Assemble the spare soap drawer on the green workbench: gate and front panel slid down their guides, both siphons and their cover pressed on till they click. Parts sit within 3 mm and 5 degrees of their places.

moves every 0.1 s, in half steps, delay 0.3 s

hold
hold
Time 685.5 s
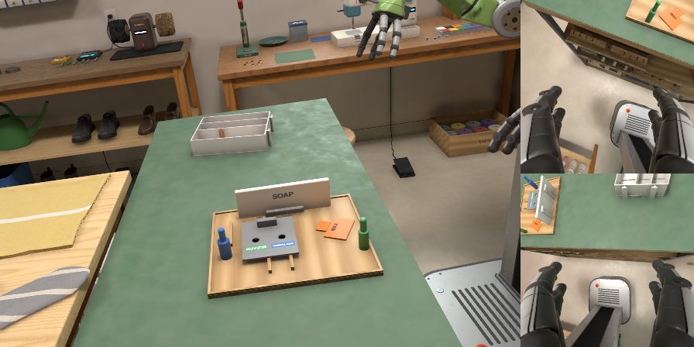C527 R566583561461588471485525596126t518426647i518574647m482574647r482426647e651571562 L601598422466593484461501592126t518574647i518426647m482426647r482574647e651565499

Re492510502
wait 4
B501500501
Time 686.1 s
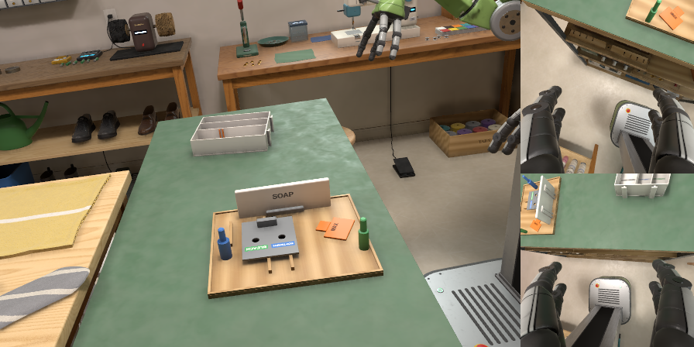C527 R566583561461588471485525596126t518426647i518574647m482574647r482426647e651572562 L601598422466593484461501592126t518574647i518426647m482426647r482574647e650566499

B508504509
B521512523
B534520537
B543525546
B546527549
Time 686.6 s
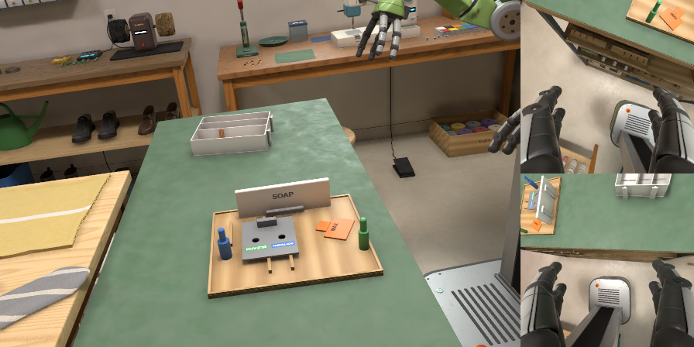C527 R565583560461587471484525595126t518426647i518574647m482574647r482426647e649572562 L601597422466593484460501592126t518574647i518426647m482426647r482574647e650566498

B543525546
B533519536
B519511521
hold
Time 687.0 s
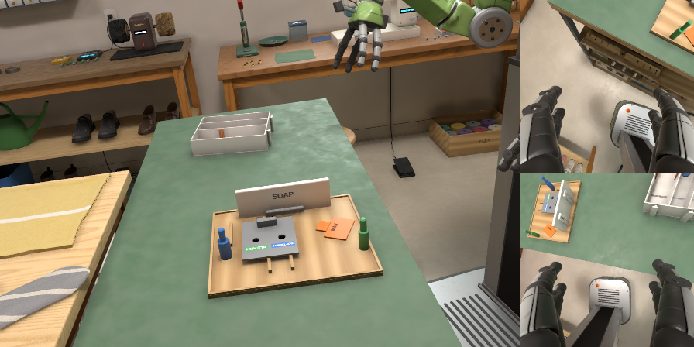C527 R545583537466588466472525593126t518426647i518574647m482574647r482426647e629572550 L598598403469593480449502586126t518574647i518426647m482426647r482574647e638566485

hold
hold
hold
hold
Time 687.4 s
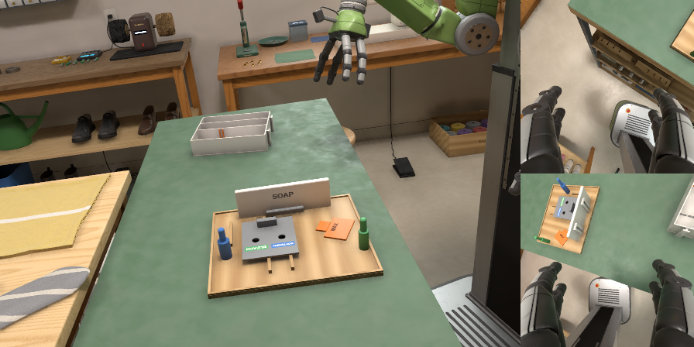C527 R535583521468588465466524591126t518426647i518574647m482574647r482426647e620572540 L598598392470593478443501582126t518574647i518426647m482426647r482574647e631565479

hold
hold
hold
hold
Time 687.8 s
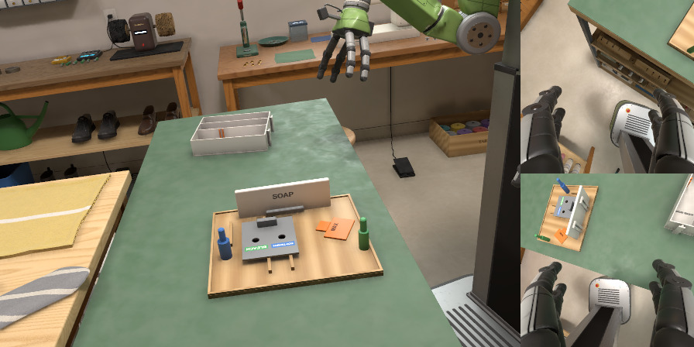C527 R537583524468588464466525591126t518426647i518574647m482574647r482426647e620572541 L600597394470593477443501582126t518574647i518426647m482426647r482574647e632566479

hold
R491498500495508496500t500503500i500497500m500497500r500502500 L479490486496504502500t500497500i500503500m500503500r500497500
R479498495493516490500t500508500i500492500m500492500r500508500 L454480467494510501500t500492500i500509500m500509500r500491500
R470496490491522487500t500512500i500488500m500488500r500512500 L430468451491516500500t500488500i500512500m500512500r500488500
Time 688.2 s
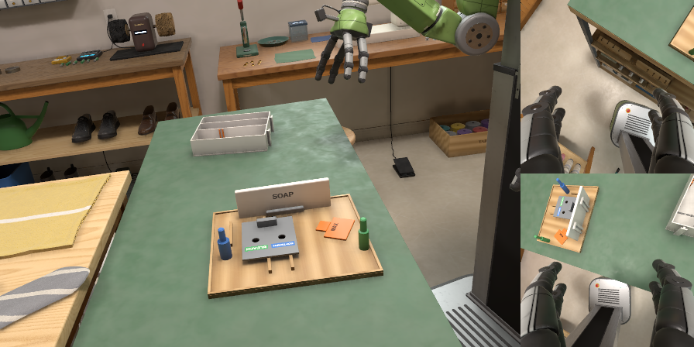C527 R536583523468588464466525591126t518426647i518574647m482574647r482426647e619572541 L599598393470593478443501582126t518574647i518426647m482426647r482574647e632566478

R465496489490526485500t500510500i500489500m500489500r500511500 L413462444489520501500t500489500i500511500m500511500r500489500
R463494490487530484500t500508500i500489500m500489500r500511500 L402458445487522502500t500492500i500511500m500511500r500489500
R461494491485532480500t500506500i500489500m500489500r500511500 L397456449486524503500t500494500i500504500m500504500r500496500
R460494491485534480500t500505500i500489500m500489500r500511500 L396454459487524502500t500495500i500504500m500504500r500496500
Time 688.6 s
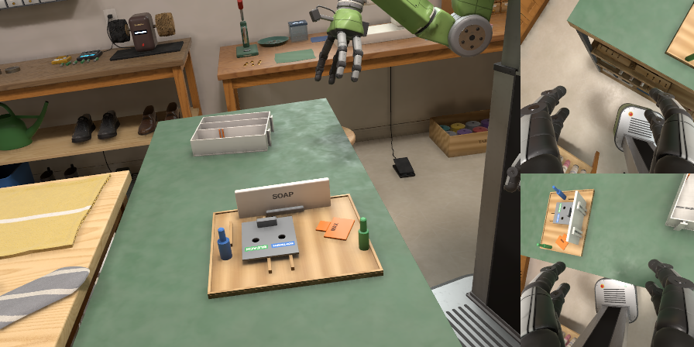C527 R533583522470588463477530592116t518434647i518566647m482566647r482434647e614573542 L591594388468592476449505586116t518566647i518435647m482435647r482565647e633568469

R458494492485536480500t500506500i500489500m500489500r500511500 L392454470489524501500t500498500i500501500m500501500r500499500
R458494492487534480500t500507500i500489500m500489500r500511500 L389456485492524502500t500494501i500520500m500520500r500480500
R460494491487534480500t500508500i500489500m500489500r500511500 L388460501494524501500t500502500i500501500m500501500r500499500
R460492491487534480500t500508500i500489500m500489500r500511500 L389466521496524500500t500499500i500504500m500504500r500496500e440486454
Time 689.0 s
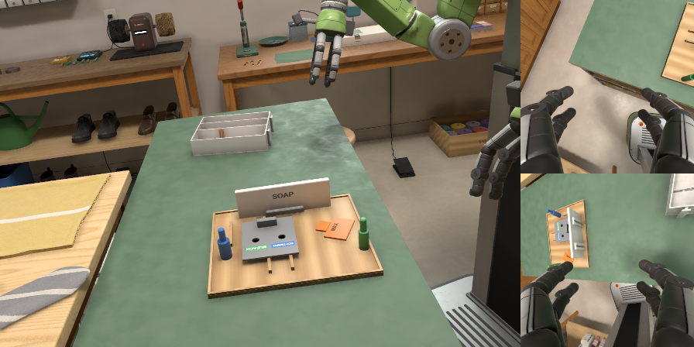C527 R525582520473588461503541591092t518444647i518552647m482552647r482448647e602574542 L569585377464589474464512592097t518556647i518443647m482443647r482557647e626568449

R461492493487534480500t500509500i500488500m500488500r500512500 L392472540499526498500t500500499i500493499m500493499r500507499e438486467
R461492493487534480500t500509500i500489500m500489500r500511500 L398482559502526495500
R461492493489536479500t500509500i500494500m500494500r500506500 L406492575503526492500
R462494492489536479500t500511500i500496500m500496500r500504500 L420504589503526489500
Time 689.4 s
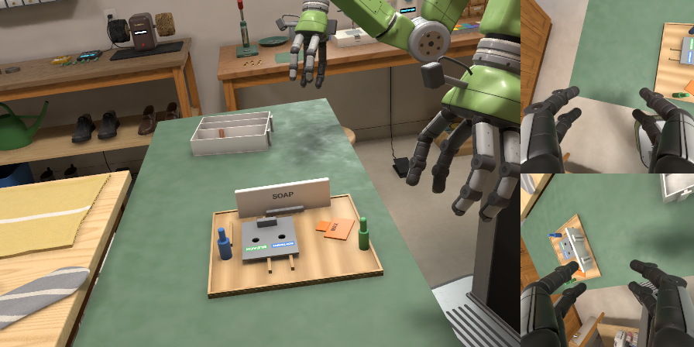C527 R516580517477588460533546582071t518453647i518539647m482539647r482460647e590573543 L545577376460589476480517597089t518555647i518450647m482450647r482550647e614565437

R462492492489534479500t500504499i500493498m500493498r500507498 L432514596506524486500
R461492491489534479500t500518496i500473491m500473491r500528491 L447526603507524483500
R460492491490534480500t500504500i500501500m500501500r500500499 L462536610506524481500
R460494491491536478500t500512498i500490497m500490497r500510497 L481546611504524478500
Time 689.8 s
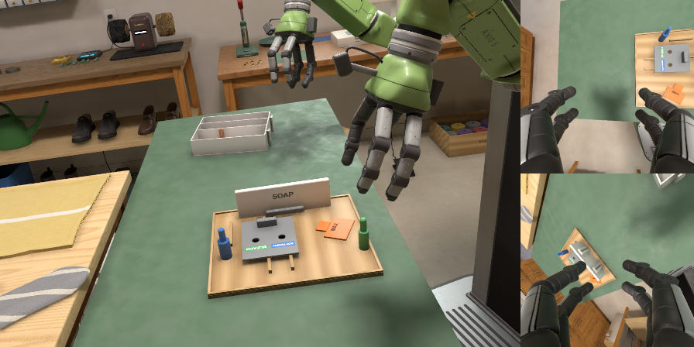C527 R507579515481589458560545567050t518464647i518530647m482530647r482470647e581570543 L524575391463592485500516599090t518553647i518447646m482447646r482553646e602561434

R460492491491534478500t500496502i500514504m500514504r500486504 L496552610503522476500
R462490492492534480500 L511558605505520475500
R464492491492532480500 L518562601505518475500
R469494491493530481500r500495501 L522562595505518475500
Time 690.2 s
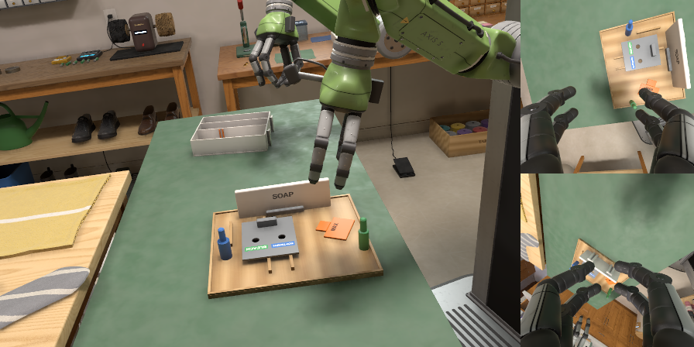C527 R498578513485588456581537545028t518475646i518519645m482519645r482481644e571568542 L516583414475597494518511598090t518553647i518447646m482447646r482553646e597557439

R471494492494526483500 L521560586504516478500
R475494495495522487500 L517554563503512483500
R480494497496518488500 L513546538503508489500
R492496497499512494500 L506526517
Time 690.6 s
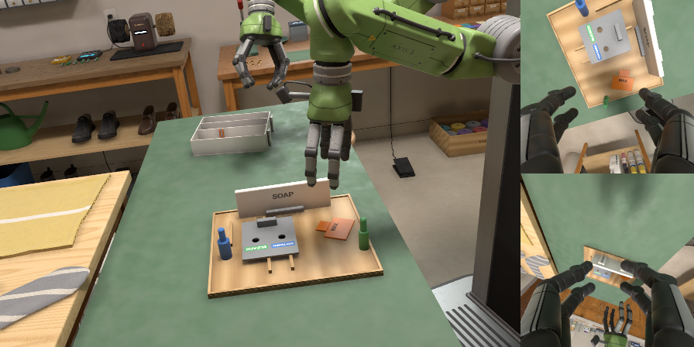C527 R490577511488588454594525523040t518472647i518528647m482528647r482472647e562565542 L519596436493600498533504594090t518553647i518447646m482447646r482553646e596557445

R501496497 L505508504
R504496498
hold
hold
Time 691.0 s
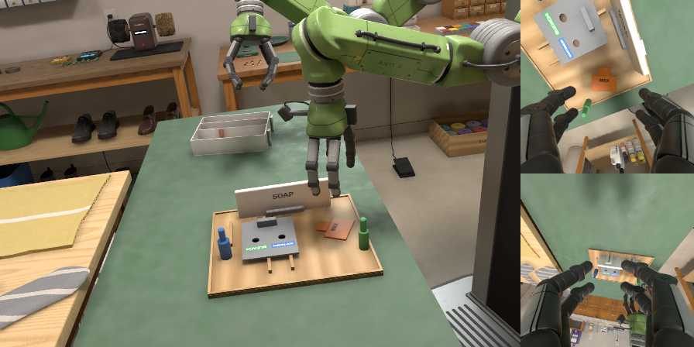C527 R485577511490588453598517510040t518472647i518528647m482528647r482472647e557564542 L521606445502600500539499592090t518553647i518447646m482447646r482553646e595559448

hold
L502498499
R504498500
L504498498
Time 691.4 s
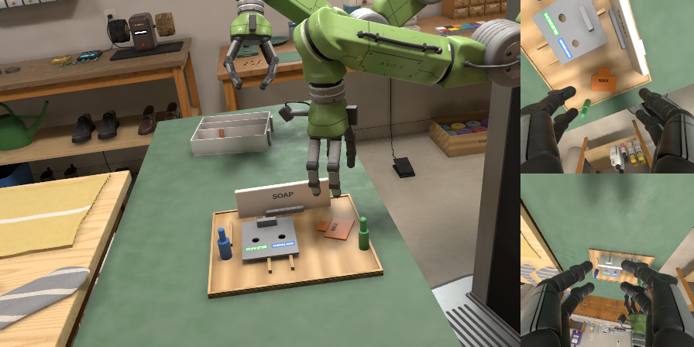C527 R485576510489588453598517509040t518472647i518528647m482528647r482472647e557564542 L521606445502600500539499592090t518553647i518447646m482447646r482553646e595559448

hold
L502498499
hold
R502502499 L502504499
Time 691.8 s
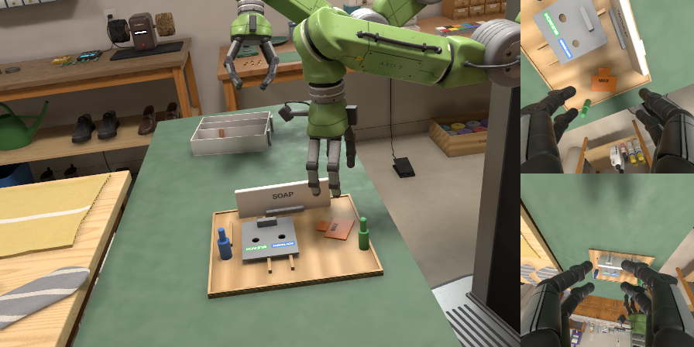C527 R486576510489588453598517509040t518472647i518528647m482528647r482472647e557564542 L521605445502600500539499592090t518553647i518447646m482447646r482553646e596559448

R502516499e498516501 L502516499e497518499
R502532499e500532500 L502532499e497532499
R502546499e500542500 L502544499e498542501
R502546499e500544500 L502546499e500542500
R504540500e498542501 L502540499e498542501
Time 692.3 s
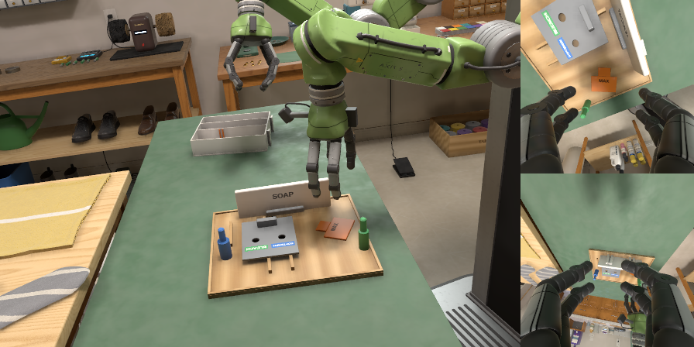C527 R485578510489588453598517509040t518472647i518528647m482528647r482472647e557565542 L521607445502600501539499592090t518553647i518447646m482447646r482553646e595560448

R504524500e496532500 L504526500e497534499
R503508501
hold
hold
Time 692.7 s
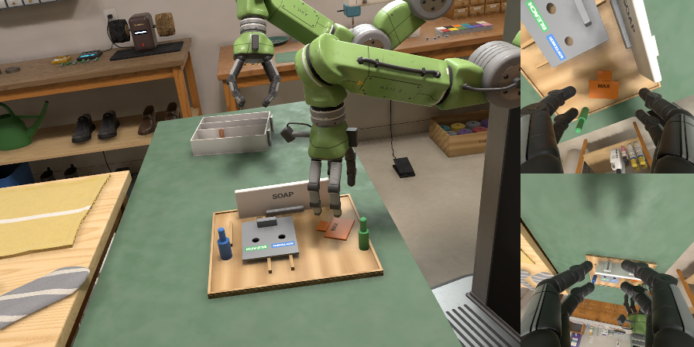C527 R486588510489588453598517509040t518472647i518528647m482528647r482472647e557574542 L521617445502600501539499592090t518553647i518447646m482447646r482553646e595569448

hold
hold
L504518494500502500500t500492500i500505500m500505500r500495500
L503536489499504503500t500491500i500506500m500506500r500494500e510510497
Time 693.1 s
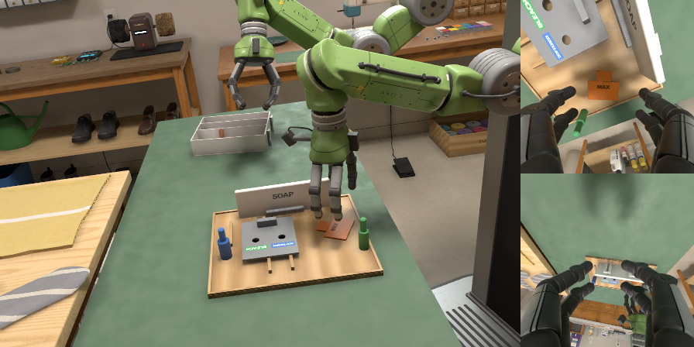C527 R486589510489588453598517509040t518472647i518528647m482528647r482472647e557576542 L521618445502600500539499592090t518553647i518447646m482447646r482553646e596571448

L505544488t500493500e513514498
L504542491t500499500i500506500m500506500r500494500e511516499
L504540495i500506500m500506500r500494500e506516499
L504534498i500506500m500506500r500494500e504512500
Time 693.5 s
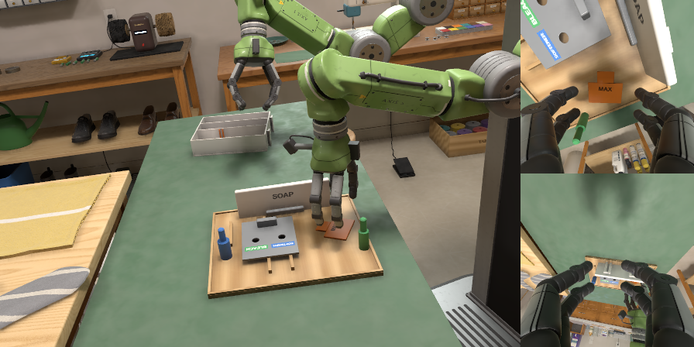C527 R485589510489588453598517509040t518472647i518528647m482528647r482472647e557576542 L521623444501600500541499591079t518546647i518451646m482451646r482549646e596572448

L502520499t500499500i500505500m500505500r500495500
L502508499t500497500i500505500m500505500r500495500
Lt500496500i500505500m500505500r500495500
Lt500495500i500505500m500505500r500495500
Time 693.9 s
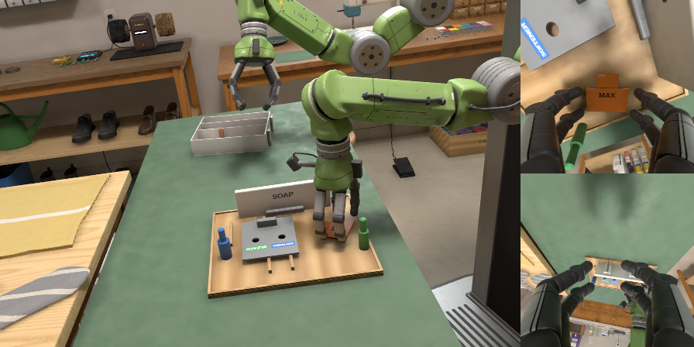C527 R486589510489588453598517509040t518472647i518528647m482528647r482472647e557576542 L522631443501600500541499591073t518546647i518457646m482457646r482543646e598575448

Lt500495500i500505500m500505500r500495500
Lt500495500i500505500m500500501r500500501
R502498499 Lt500495500i500505500m500499500
Lt500499500i500501500m500502500r500498500
